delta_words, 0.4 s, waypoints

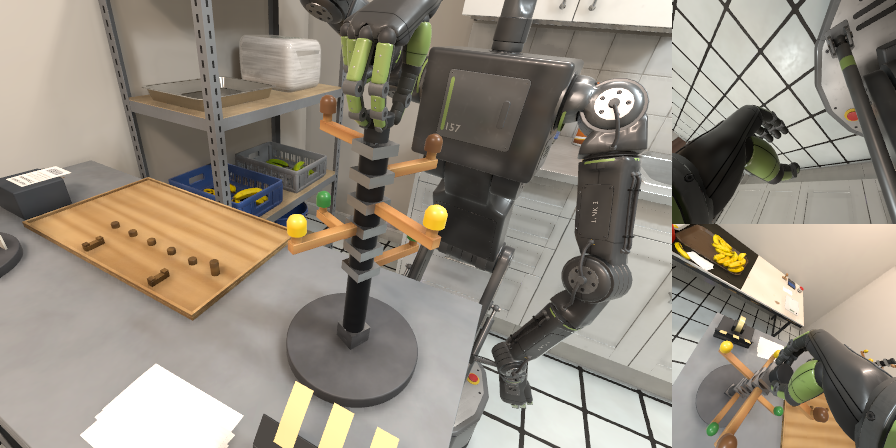R 60 88 394, -2 100 -1, -68 -2 -73, 27, tips 15 24 124, 24 63 125, 6 69 125, -9 40 58, -21 40 53. L 572 866 621, 57 49 66, -2 -79 61, 50, tips 15 -14 125, 21 -79 126, 4 -80 125, -12 -80 122, -28 -82 109. Base. Camera 1327, 4 51 86, 100 -7 0

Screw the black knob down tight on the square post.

R up 1 away 1 ccw 23 open 15t500492500i499513500m499508500r500500504l500500503 L right 0 tipaway 0 close 1t500501500i500500500m500501500r500500500l500500500 B500500500
